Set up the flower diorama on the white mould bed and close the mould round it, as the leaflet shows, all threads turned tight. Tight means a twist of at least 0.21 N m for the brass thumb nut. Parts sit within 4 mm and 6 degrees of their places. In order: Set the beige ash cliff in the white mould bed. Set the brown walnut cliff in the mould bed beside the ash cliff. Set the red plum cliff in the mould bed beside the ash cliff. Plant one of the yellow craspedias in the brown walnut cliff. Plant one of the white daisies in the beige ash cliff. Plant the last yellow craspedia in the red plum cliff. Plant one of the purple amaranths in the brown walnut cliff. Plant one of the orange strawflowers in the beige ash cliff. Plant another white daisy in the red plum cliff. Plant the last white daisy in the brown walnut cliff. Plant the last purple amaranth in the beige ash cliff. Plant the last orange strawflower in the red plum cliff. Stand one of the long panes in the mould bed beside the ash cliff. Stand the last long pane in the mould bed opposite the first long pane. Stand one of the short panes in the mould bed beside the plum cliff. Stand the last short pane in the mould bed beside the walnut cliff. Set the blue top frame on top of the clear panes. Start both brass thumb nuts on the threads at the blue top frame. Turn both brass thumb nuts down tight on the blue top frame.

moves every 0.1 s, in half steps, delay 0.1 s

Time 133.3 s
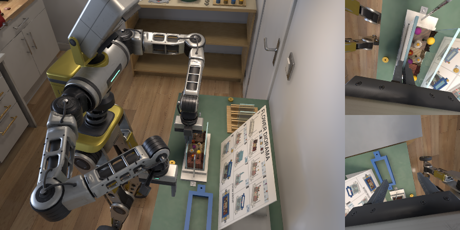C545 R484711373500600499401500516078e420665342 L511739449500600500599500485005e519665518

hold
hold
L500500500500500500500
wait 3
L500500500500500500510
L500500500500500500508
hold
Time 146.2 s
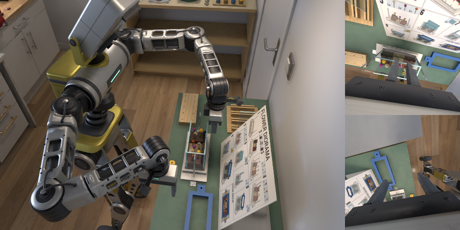C545 R485711373500600499401500516078e420665342 L541717451500600500486500401020e519656521

L590502582500498500500
L590502582
L587500581502498499500
L587504581502498499500
L585514578
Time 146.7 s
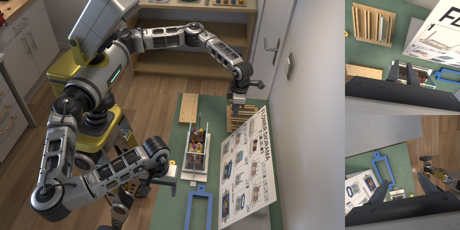C545 R485711373500600499401500516078e420665342 L565717473500600500487500401020e519658529

L572534565
L554552549
L531554526
L512542508502498499500
L503522500
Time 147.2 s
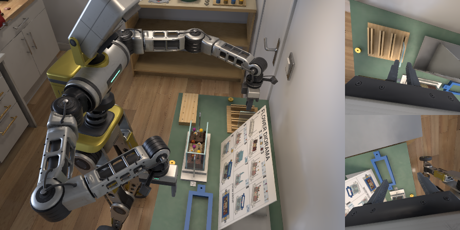C545 R485711373500600499401500516078e420665342 L580728487500600500488500401020e519665525

hold
hold
hold
hold
L500516500
L501532502
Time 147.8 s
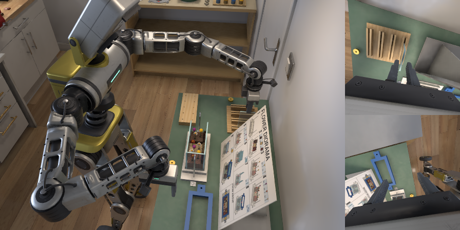C545 R485711373500600499401500516078e420665342 L580729487500600500488500401020e519666525

L500538500
L500532500
L500520500
hold
hold
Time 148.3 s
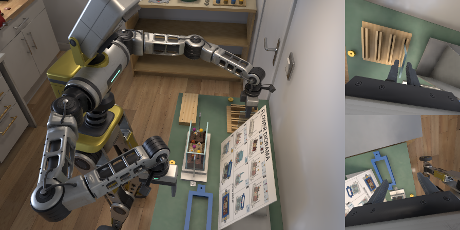C545 R485711373500600499401500516078e420665342 L580737487500600501488501401020e519669523

L500500500498500501480
L500500500
hold
hold
hold
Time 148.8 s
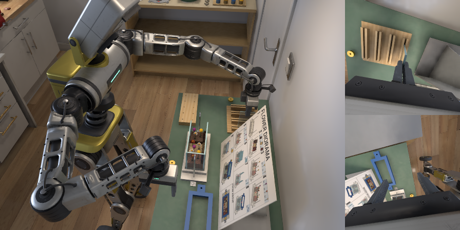C545 R485711373500600499401500516078e420665342 L580737487500600500488500401004e519669523

hold
L500478500
L500454500
L500430500499498498500
L498418501500496500500
L498398501500494500500
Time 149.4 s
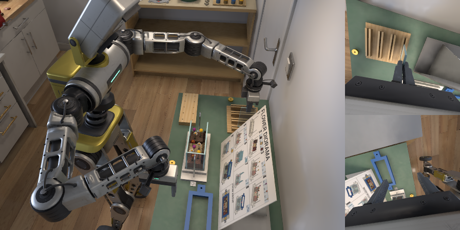C545 R485711373500600499401500516078e420665342 L580726487500600500489500401004e519663526

L492386496500492500500
L468390489500488500500e496436521
L441406480501484502500e489442537
L413438474501482502500
L394470466500482500500
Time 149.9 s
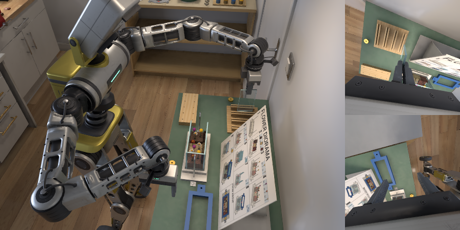C545 R485711373500600499401500516078e420665342 L571699484501600500500500400004e517648534

L383492462498482501500
L382500461500482503500
L382502461500482503500
L383504462500482503500
L390510465500482503500
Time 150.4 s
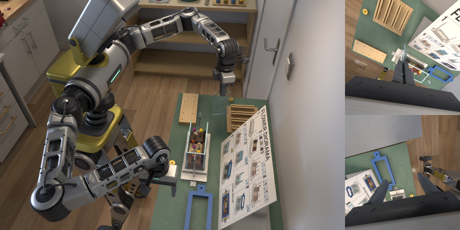C545 R485711373500600499401500516078e420665342 L540696474501600500517500401004e515646542

L405516468498486501500
L443526479498492501500e502502493
L478532492e502506496
L496522498
L499508498
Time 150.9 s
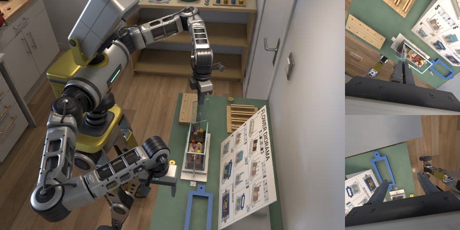C545 R485711373500600499401500516078e420666342 L523702469500600500526500403004e515646541

hold
hold
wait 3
L500492500500498500500
L500484500501498502500
hold
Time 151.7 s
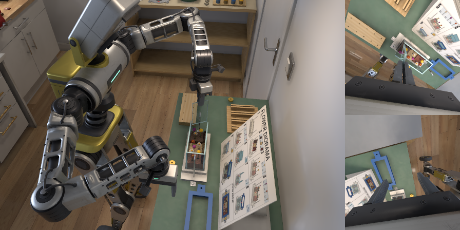C545 R485711373500600499401500516078e420666342 L523701469500600500526500404004e515646541

L500496500
hold
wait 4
L499508498498500501500
L499516498
L500520500
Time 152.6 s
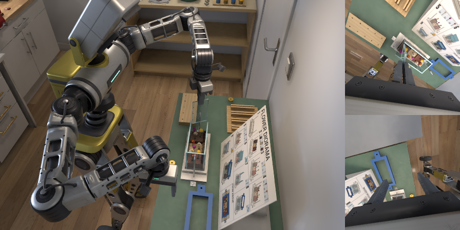C545 R485711373500600499401500516078e420666342 L523702469499600500526500404004e515647541

L502520499
hold
L500504500
hold
hold
L501502504500530500500
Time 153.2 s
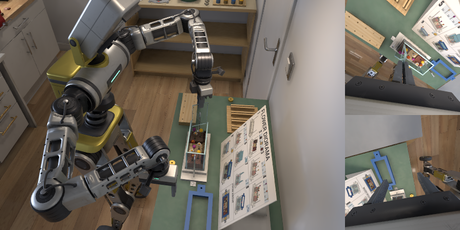C545 R485711373500600499401500516078e420666342 L523705469499600499526500404004e515648541

L500504510500560500500
L502510516500558500500
L503516520500542500500
L501536514500522500500
L501554507
